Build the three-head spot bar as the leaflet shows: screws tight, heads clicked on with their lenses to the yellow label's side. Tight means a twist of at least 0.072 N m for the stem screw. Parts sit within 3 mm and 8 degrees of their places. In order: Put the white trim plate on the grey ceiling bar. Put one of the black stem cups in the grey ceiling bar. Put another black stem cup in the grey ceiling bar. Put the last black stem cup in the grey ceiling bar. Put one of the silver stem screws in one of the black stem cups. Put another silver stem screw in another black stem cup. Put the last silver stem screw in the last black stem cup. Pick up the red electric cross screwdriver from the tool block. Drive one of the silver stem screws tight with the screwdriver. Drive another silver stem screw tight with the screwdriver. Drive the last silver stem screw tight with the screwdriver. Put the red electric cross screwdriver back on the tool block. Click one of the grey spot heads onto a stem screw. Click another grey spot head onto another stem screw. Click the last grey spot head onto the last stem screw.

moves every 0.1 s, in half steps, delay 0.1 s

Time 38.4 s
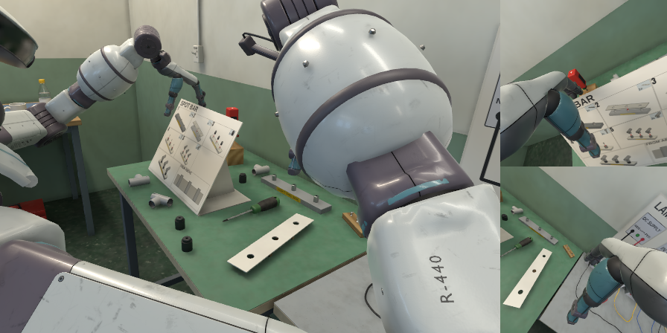C521 R528548387500600500573500568119t521486652i530630654m506630655e527549269 L441562537500600500426500432119t522514652i530370654m506370654e328572510

hold
R500496500 L500496500
R500488500e502498506 L500488500e506498498
R499478498e502494509 L500478500e510494497
R499470498e501484507 L499468498e509484495
R499462498e499476508 L499460498e509474495
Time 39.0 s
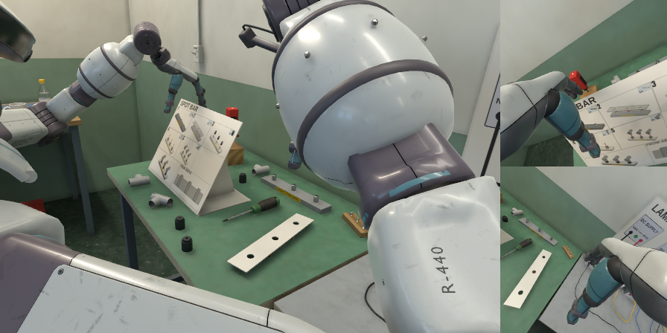C521 R528544386500600500573500568119t521486652i530630654m506630655e528548271 L441557537500600500426500432119t522514652i530370654m506370654e330570509

R500452500e501468510 L499452498e512466495
R500446500e502466514 L500446500e515464496
R500448500e501464510 L501448502502500499500e512462495
R498452501502500499500e499462506 L500452500e507462496
R500460500e498466504 L499460498e507466496
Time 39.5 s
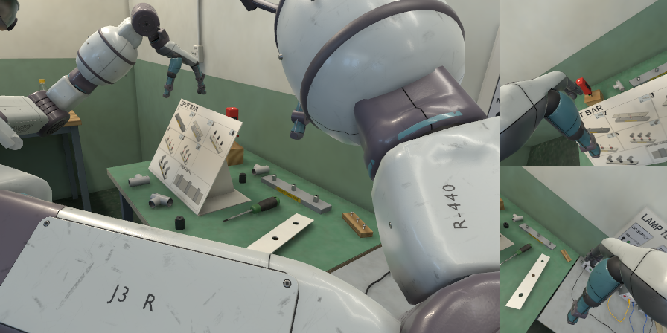C521 R528530386500600501573499568119t521486652i530630654m506630655e528538273 L441543537500600500426500432119t522514652i530370654m506370654e333560508

R500462500e498468504 L500462500e507466496
R500460500e498464504 L501458502e506462495
R500456500e498460504 L500454500e505460496
R500456500e497460503 L500456500e505460496
R500456500e497460503 L500458500e505460496
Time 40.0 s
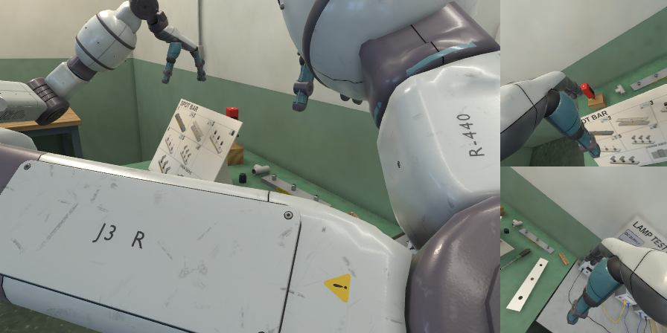C521 R528519386501600501573499568119t521486652i530630654m506630655e527529274 L441532537500600500426501432119t522514652i530370654m506370654e335550507

R500458500e496460501 L500458500e503460495
R500456500e496458501 L499456498e503458495
R499454498e494456499 L499454498e503458495
R499454498e494456499 L500452500e503456495
R500456500e494456499 L500454500e502456493
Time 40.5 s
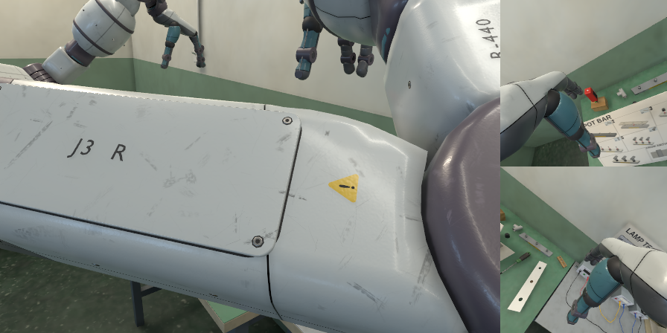C521 R528506386501600501573499568119t521486652i530630654m506630655e526517274 L441520537500600500426501432119t522514652i530370654m506370654e336539506

R500454500e493452498 L500454500e501454492
R500452500e492450496 L500452500e499452493
R499456498e491454495 L499456498e498456491
R499458498e491456495 L499458498e499458490
R500458500e491454495 L500458500e498458488
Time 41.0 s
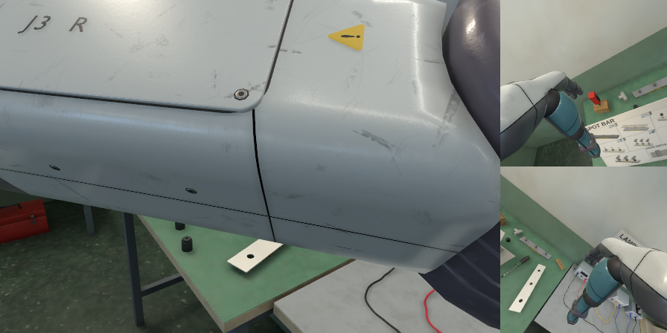C521 R528494386501600501573499568119t521486652i530630654m506630655e524505273 L441507537500600500426501432119t522514652i530370654m506370654e336527503

R500460500e489454496 L501460502e500458487
R501466502e486458493 L501468502e498462486
R501474502e485460489 L501476502e496464483
R501488502e487470490 Le494478484
R503500503498500501500 L503502500498500501500
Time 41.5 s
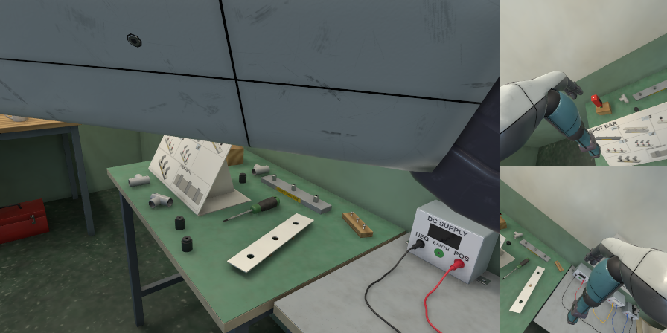C521 R528486386501600501573499568119t521486652i530630654m506630655e521494271 L441500537500600500426501432119t522514652i530370654m506370654e335517499

R503508503 L503510500
hold
hold
hold
hold
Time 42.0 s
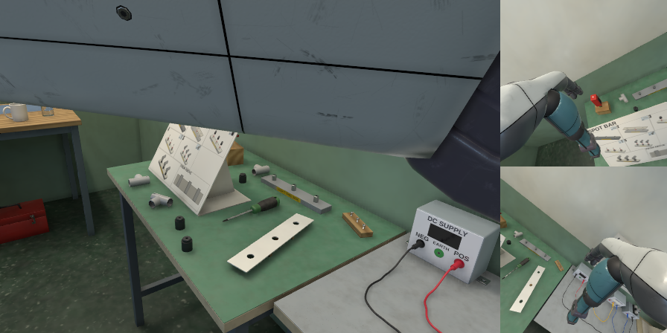C521 R528488387500600500573500568119t521486652i530630654m506630655e521494272 L441501537500600499426499432119t522514652i530370654m506370654e336518499

B501498502
B505493509
B511486518
B517479526
B522474533
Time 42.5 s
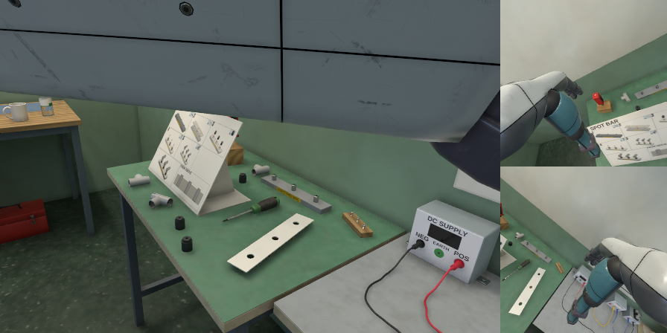C521 R531487393500600500570500572119t521486652i530630654m506630655e530494278 L437501539500600500430500429119t522514652i530370654m506370654e334517497

B525470538
B527467541
R500498500 B527467542
B526468541
B524470538
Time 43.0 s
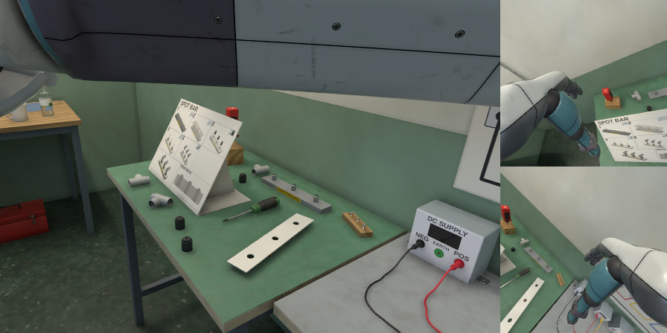C521 R544487416500600500558500581119t521486652i530630654m506630655e559494302 L429501546500600500441500419119t522514652i530370654m506370654e333517489

B521474533
B517480526
B511486518
B506493510
hold
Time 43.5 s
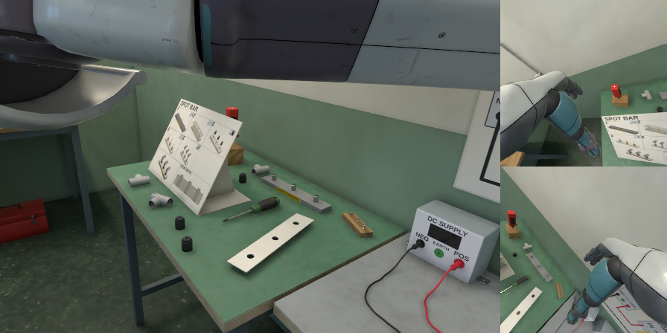C521 R550488430500600500551501586119t521486652i530630654m506630655e574494318 L424501550500600499448499414119t522514652i530370654m506370654e332517484

hold
hold
hold
hold
hold
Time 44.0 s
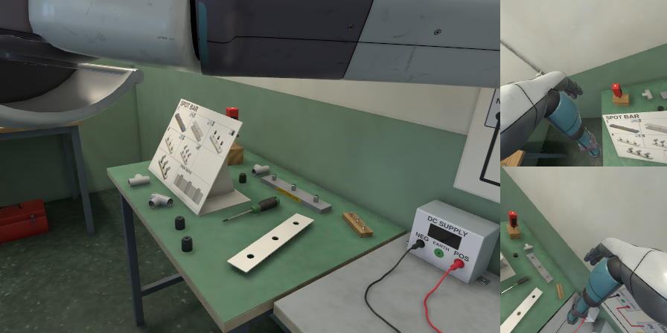C521 R549487430500600500551500586119t521486652i530630654m506630655e574494317 L423501550500600500448500414119t522514652i530370654m506370654e332517484

hold
hold
hold
R500502500500502500500
R498512501500512500500t500503501i500497501m500496500
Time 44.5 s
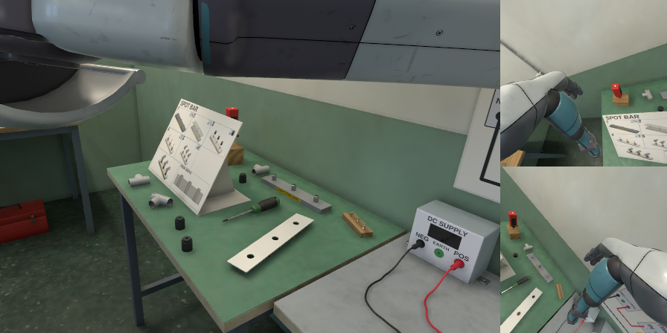C521 R549487430500600500551500586119t521486652i530630654m506630655e574494317 L423501550500600500448500414119t522514652i530370654m506370654e332517484

R493528499503522501500t500507501i500493501m500493500
R481556495504530500500t500510501i500490501m500490500
R471582493504534498500t500511500i500490500m500489500
R463594490503534497500t500510500i500490500m500489500
R459596487503536497500t500510500i500490500m500489500
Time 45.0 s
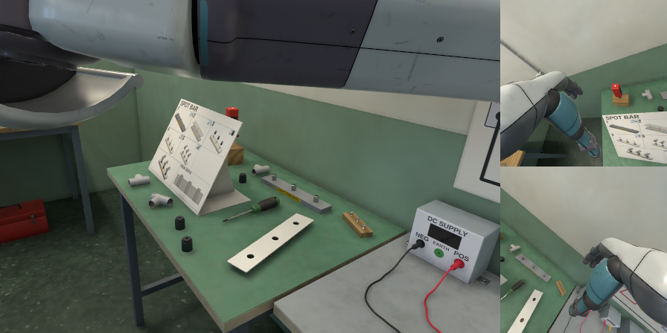C521 R543504429501600503572497569096t522500653i530616655m506616654e574499316 L423501550500600500448500414119t522514652i530370654m506370654e332517484

R454590485500536496500t500506500i500490500m500489500e499504513
R453584483497536493500t500506500i500496500m500495500e502478525
R455576482495536493500t500505500i500496500m500496500e502472539
R456574484493534494500t500502500i500499500m500499500e501480552
R460562489492530497500t500508500i500494500m500496500e499458553
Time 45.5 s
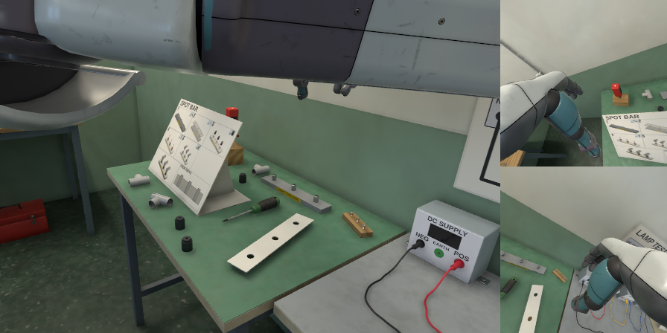C521 R532526424507600501591494541077t522509653i530606655m506606654e574497324 L423501550500600500448500414119t522514652i530370654m506370654e332518484

R467556490492528497500t500502500i500499500m500499500e499432548
R469552489493528499500t500505500i500497500m500498500e495420553
R467562488493532499500t500498500i500502500m500501500e489426566
R466568491493536499500e485438576
R469572494493536499500e482460580
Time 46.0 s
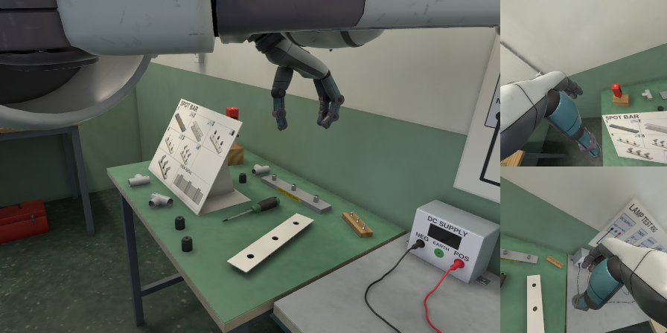C521 R523543420508599493599493514073t522512653i530605655m506605654e572479339 L423500550500600500448500414119t522514652i530370654m506370654e332517484

R470578496494536501500e481478580
R473584499496536502500e478478579
R477584503501536502500e473470577
R482588508502536504500e468470577
R486592513503536503500e473488568
